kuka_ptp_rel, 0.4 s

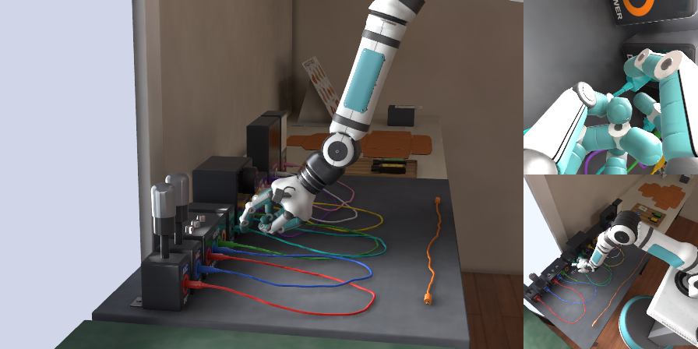R joints -12 66 95 20 -25 63, 725 111 31, 68 0 -73, 22 -95 20, 28, tips 0 13 125, 33 -11 147, 20 28 147, 15 -11 103, 22 8 80. Torso joints 813. Base. Camera 407 1730 519, 18 -96 -21, -98 -19 0

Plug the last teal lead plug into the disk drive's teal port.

PTP_REL {A1 -0.02, A2 0.34, A3 -0.08, A4 -0.09, A5 0.13, A6 -0.11}
GRIP(38.2)
SET_index({index_x -5.3, index_y 2.0, index_z 0.4})
SET_middle({middle_x -3.0, middle_y -4.4, middle_z 0.2})
